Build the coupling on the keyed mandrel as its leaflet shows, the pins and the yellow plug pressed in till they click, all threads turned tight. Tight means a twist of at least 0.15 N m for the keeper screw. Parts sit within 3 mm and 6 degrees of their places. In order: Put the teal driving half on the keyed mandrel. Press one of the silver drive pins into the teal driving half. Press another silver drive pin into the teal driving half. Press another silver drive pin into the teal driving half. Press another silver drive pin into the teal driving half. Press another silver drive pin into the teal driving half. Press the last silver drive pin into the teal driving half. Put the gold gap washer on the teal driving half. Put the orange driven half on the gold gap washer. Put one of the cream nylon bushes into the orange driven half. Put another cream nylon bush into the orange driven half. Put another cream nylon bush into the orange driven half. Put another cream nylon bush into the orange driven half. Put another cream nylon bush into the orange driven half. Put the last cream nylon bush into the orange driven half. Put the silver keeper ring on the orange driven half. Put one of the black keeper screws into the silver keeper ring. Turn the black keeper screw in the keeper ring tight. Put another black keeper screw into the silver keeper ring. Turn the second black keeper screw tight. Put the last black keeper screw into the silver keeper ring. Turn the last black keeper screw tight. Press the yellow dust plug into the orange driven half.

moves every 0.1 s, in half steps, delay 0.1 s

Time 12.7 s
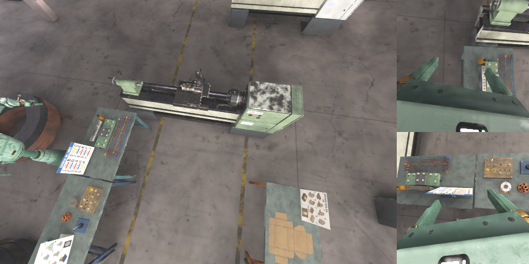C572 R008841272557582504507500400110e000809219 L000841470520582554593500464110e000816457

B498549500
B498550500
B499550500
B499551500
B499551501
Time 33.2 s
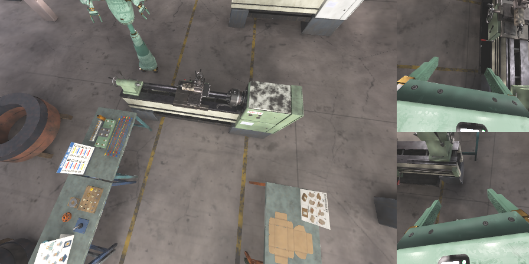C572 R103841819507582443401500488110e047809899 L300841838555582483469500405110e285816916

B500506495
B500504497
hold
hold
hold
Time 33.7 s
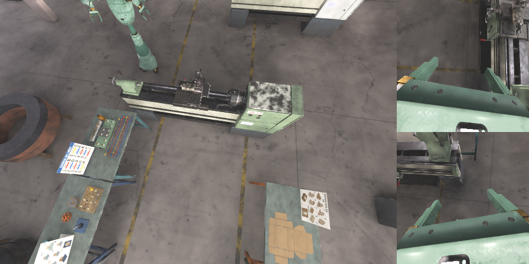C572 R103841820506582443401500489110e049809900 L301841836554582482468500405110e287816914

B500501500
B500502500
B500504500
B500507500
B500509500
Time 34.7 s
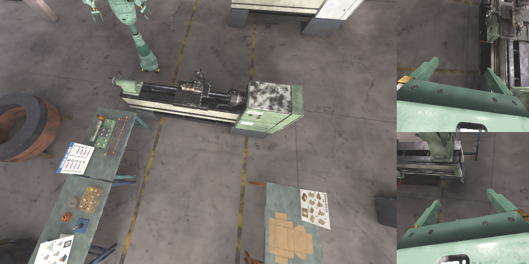C572 R111841818506582443401500489110e056809899 L309841835554582482468500405110e294816912

B500522499
B500524499
B500527500
B501529500
B501530500
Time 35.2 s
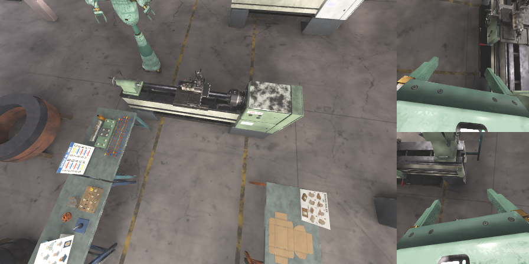C572 R124841817506582443401500489110e068809897 L322841833554582482468500405110e306816910

B500532500
B500534500
B501536499
B501537499
B501539500
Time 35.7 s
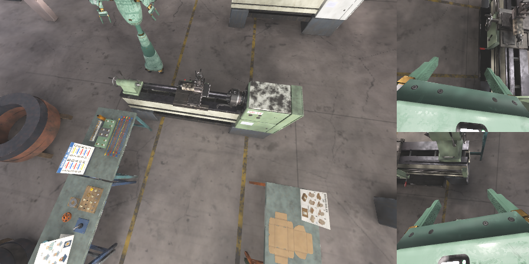C572 R142841814506582443401500489110e086809894 L339841829554582482468500405110e324816907

B500540500
B500542500
B501543500
B501544499
B501546499
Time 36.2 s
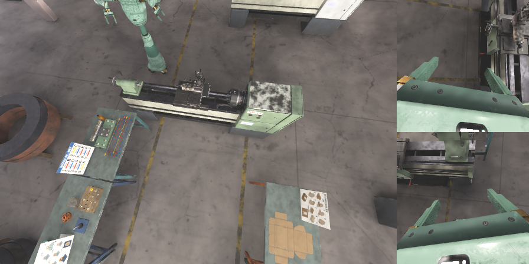C572 R166841809506582443401500489110e112809890 L364841825554582482468500405110e350816902

B501547500
B501547500
B500549500
B500550499
B501550499
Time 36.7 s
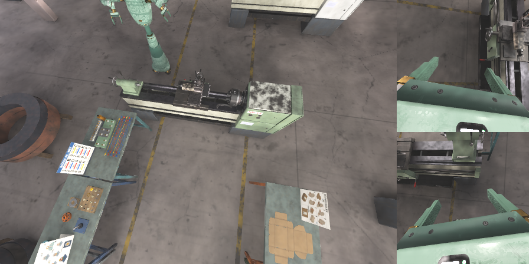C572 R192841805506582443401500489110e138809886 L389841820554582482468500405110e376816898

B501550500
B501551500
B501552499
B501552499
B501552500
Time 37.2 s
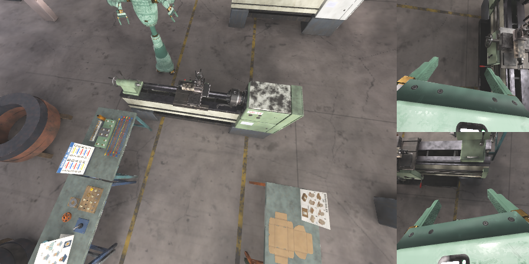C572 R216841801506582443401500490110e159809882 L414841816554582482467500405110e398816894

B501552500
B501552500
B501552499
B501552499
B500552500
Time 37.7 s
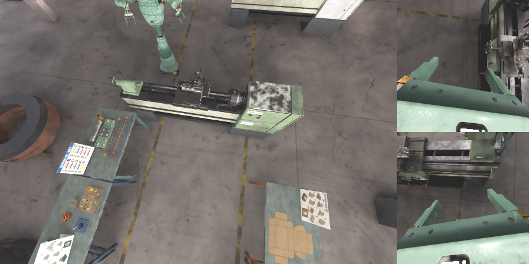C572 R243841796506582443401500490110e187809877 L441841810554582481467500406110e425816889

B500552500
B501551499
B501550499
B501550500
B501549500
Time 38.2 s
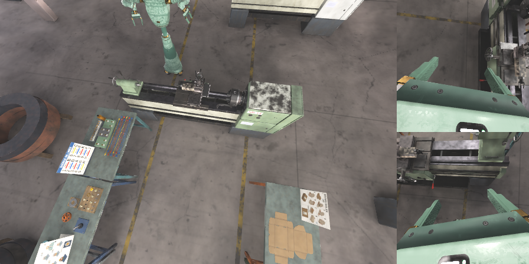C572 R271841791505582443401500490110e214809873 L469841806554582481467500406110e453816884

B501547500
B500546500
B500546499
B501545499
B501543500
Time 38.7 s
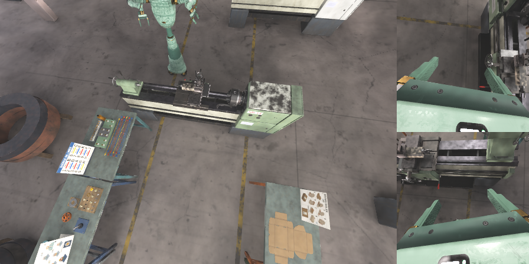C572 R295841787505582443400500490110e240809869 L493841801554582481467500406110e478816879

B501542500
B501541500
B500539500
B500537499
B501536499
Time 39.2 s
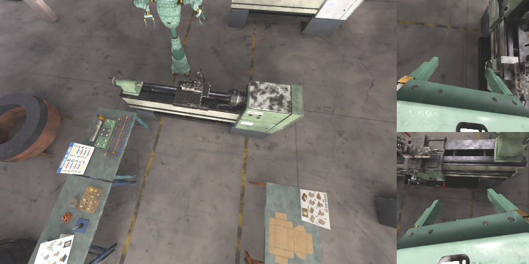C572 R319841783505582443400500490110e266809864 L517841797554582481467500406110e504816874

B501535500
B500533500
B500530500
B501528500
B501527500
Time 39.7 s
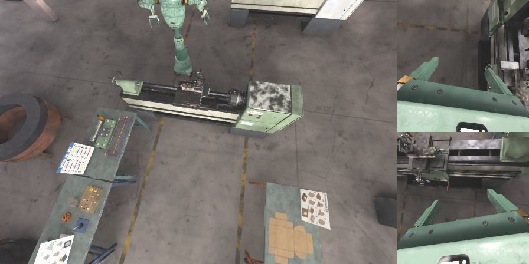C572 R335841780505582443400499490110e280809862 L533841794554582481467500406110e518816872

B500525499
B500522499
B501520500
B501519500
B500517500
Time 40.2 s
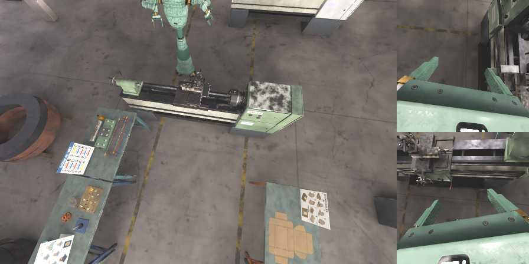C572 R347841778505582443400500490110e292809859 L545841791554582481467500406110e530816869

B500514500
B500511500
B500509500
B500507500
B500505500
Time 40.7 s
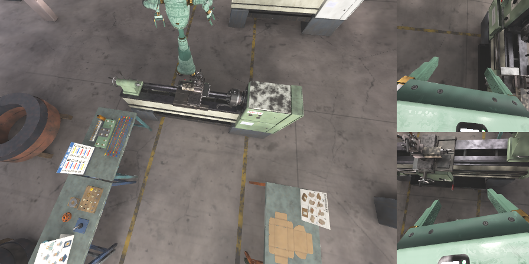C572 R353841777505582443400500490110e299809858 L551841790554582481467500406110e538816868

hold
B500502500
B500502500
B500504500
B500507500
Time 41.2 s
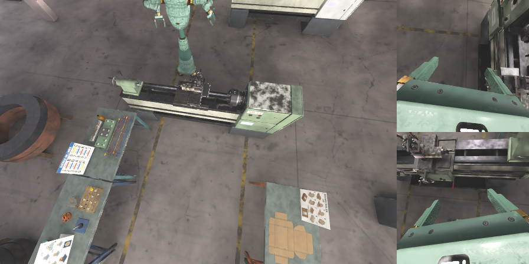C572 R354841777505582443400500490110e301809858 L552841790554582481467500406110e539816867

B500509500
B500511500
B500513500
B501515500
B501518500
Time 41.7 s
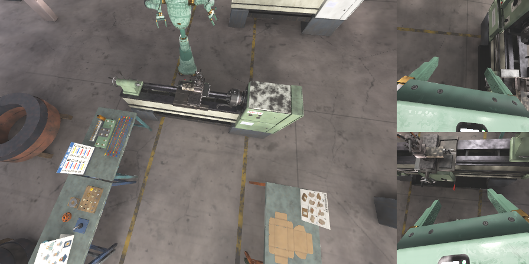C572 R360841776505582443400500490110e306809857 L558841789554582481467500406110e544816867

B500520500
B500522500
B500524500
B500526500
B501528501
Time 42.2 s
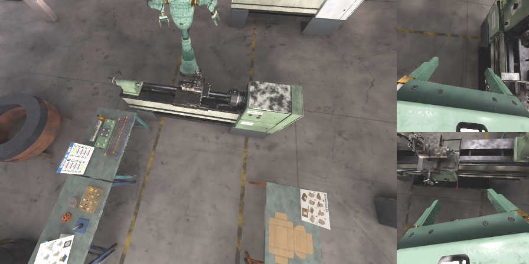C572 R372841773505582443400500490110e317809855 L570841787554582481467500406110e555816865

B501531501
B500532500
B500534500
B501536500
B501537500
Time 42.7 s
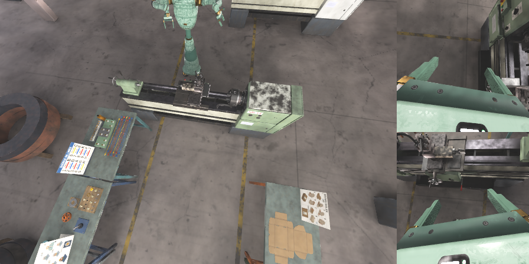C572 R389841770505582443400500490110e334809852 L587841784554582481467500406110e572816862

B500538500
B500540501
B501542501
B501543500
B501545500
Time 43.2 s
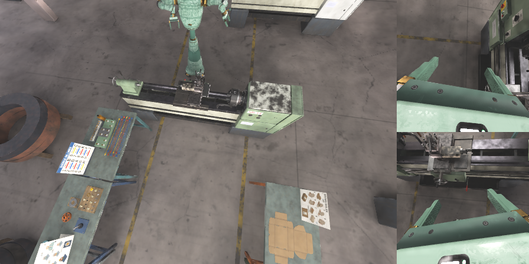C572 R410841766505582443400500490110e355809848 L608841780554582481467500406110e593816858

B501546500
B501546500
B500547500
B500549501
B501549501
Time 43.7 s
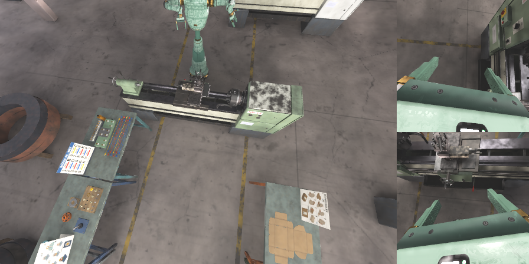C572 R435841762505582443400500490110e379809844 L633841776554582481467500406110e617816854

B501550500
B501551500
B501551500
B501551501
B501552501
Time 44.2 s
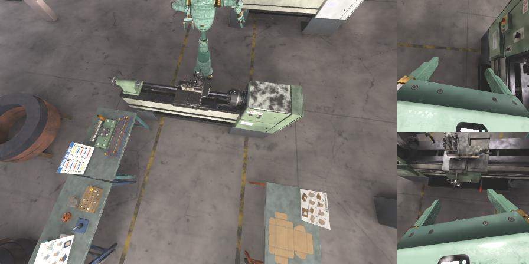C572 R462841757505582443401500490110e406809839 L660841771554582481467500406110e644816849

B501553500
B501552500
B500552500
B500552500
B501552501
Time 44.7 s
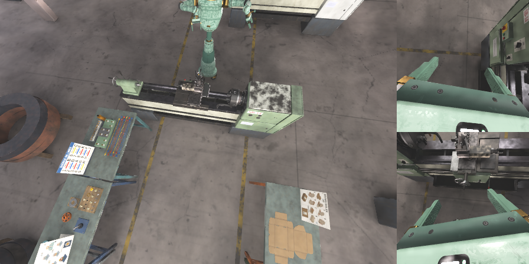C572 R490841752506582443401500490110e434809834 L688841766554582481467500406110e672816845

B501552501
B501552500
B501551500
B501550501
B501549501
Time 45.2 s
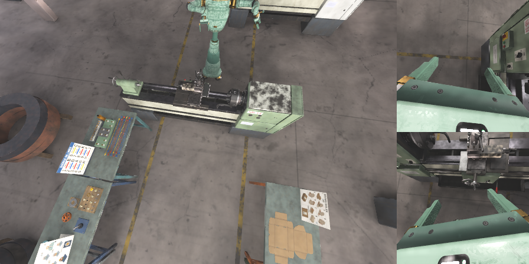C572 R518841747506582443401500490110e462809829 L716841762554582482467500405110e700816840

B501549500
B500548500
B500547500
B501546500
B501545500
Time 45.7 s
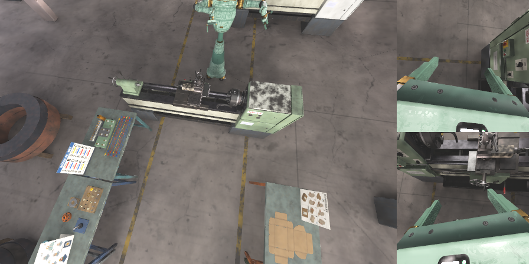C572 R544841743506582443401500489110e488809824 L742841758554582482467500405110e726816836

B501543501
B501542501
B500541500
B500540500
B501538500
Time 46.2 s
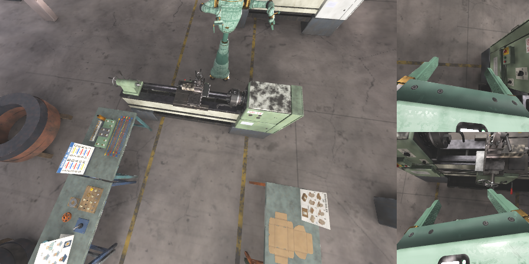C572 R567841739506582443401500489110e511809820 L764841754554582482468500405110e749816832

B501536500
B500534500
B500532500
B501531500
B501529501
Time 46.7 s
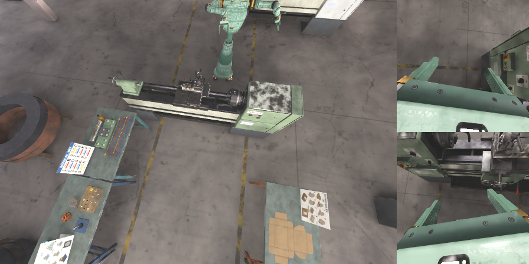C572 R585841735506582443401500489110e530809817 L783841751554582482468500405110e768816829

B500527501
B500525500
B501523500
B501521500
B500519500
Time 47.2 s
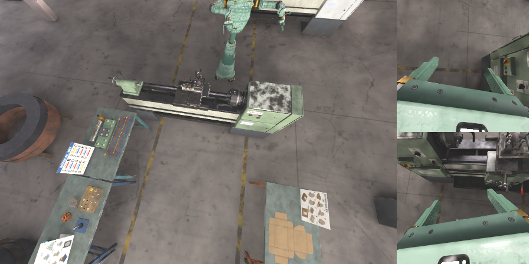C572 R599841733506582443401500489110e544809814 L797841749554582482468500405110e782816826

B500516500
B500514500
B500512500
B500510500
B500507500
